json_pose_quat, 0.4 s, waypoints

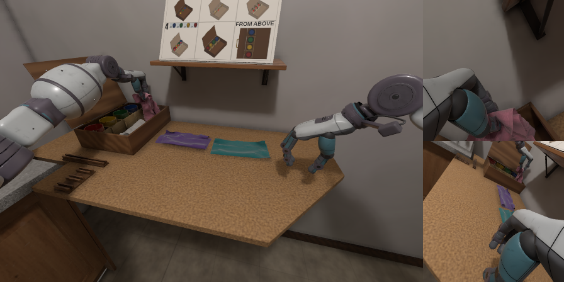R 681 -183 1007, 0 0 -100, 46 89 0, 40, tips 21 28 153, 30 88 155, 6 88 154. L 1057 509 1072, 39 -3 -92, -92 6 -39, 0, tips 20 -44 155, 29 -62 155, 6 -60 155. Base. Head 10 32. Camera 248 15 1327, 84 14 -52, 17 -99 0
{"right": {"position": [0.681, -0.183, 1.007], "rotation": [0.002, 0.237, 0.971, 0.001], "gripper": 0.040, "thumb": [0.021, 0.028, 0.153], "index": [0.030, 0.088, 0.155], "middle": [0.006, 0.088, 0.154]}, "left": {"position": [1.057, 0.509, 1.072], "rotation": [0.134, -0.668, 0.717, -0.146], "gripper": 0.000, "thumb": [0.020, -0.044, 0.155], "index": [0.029, -0.062, 0.155], "middle": [0.006, -0.060, 0.155]}, "base": [0.000, 0.000, 0.000], "head": [0.170, 0.551]}

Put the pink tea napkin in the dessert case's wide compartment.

{"right": {"index": [0.030, 0.088, 0.154]}, "left": {"position": [0.964, 0.511, 0.978], "rotation": [0.034, -0.680, 0.731, -0.033], "thumb": [0.023, -0.064, 0.148], "index": [0.029, -0.051, 0.151], "middle": [0.007, -0.056, 0.153]}, "head": [0.168, 0.550]}
